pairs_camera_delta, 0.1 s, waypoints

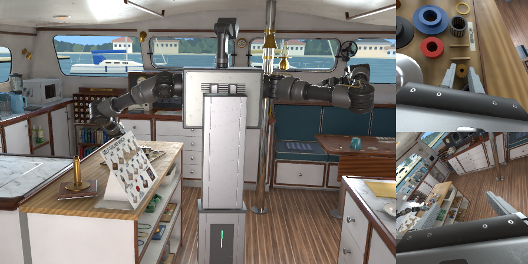R 661 -217 1887, -46 19 87, 88 26 41, 110. L -372 176 2197, 34 65 68, 82 14 -55, 29. Camera 707, 1 -97 -23

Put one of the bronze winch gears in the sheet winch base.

R: position x=+0 y=+0 z=+0 rotation rx=+0.0 ry=+0.5 rz=+0.1 | L: position x=+0 y=-16 z=-4 rotation rx=+0.0 ry=+0.0 rz=+0.1 grip=-12
